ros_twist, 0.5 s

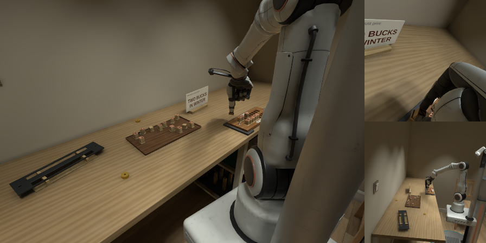R 491 -326 892, 0 0 -100, 56 -83 0, 3, tips 21 50 176, 22 84 178, 10 64 89, -15 61 79, -31 59 72. Base. Camera -101 355 1264, 75 -48 -46, -54 -84 -2

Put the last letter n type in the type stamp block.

twist: {linear: {x: -0.053, y: -0.232, z: 0.000}, angular: {x: -0.01, y: -0.01, z: -0.51}}
gripper: {position: 0.000}
thumb: {thumb_x: 0.000, thumb_y: -0.004, thumb_z: 0.002}
index: {index_x: -0.002, index_y: 0.003, index_z: 0.001}
middle: {middle_x: 0.000, middle_y: 0.000, middle_z: 0.000}
ring: {ring_x: 0.000, ring_y: 0.000, ring_z: 0.000}
little: {little_x: 0.000, little_y: 0.000, little_z: 0.000}
cmd_vel: {linear: {x: 0.000, y: 0.000}, angular: {z: 0.000}}
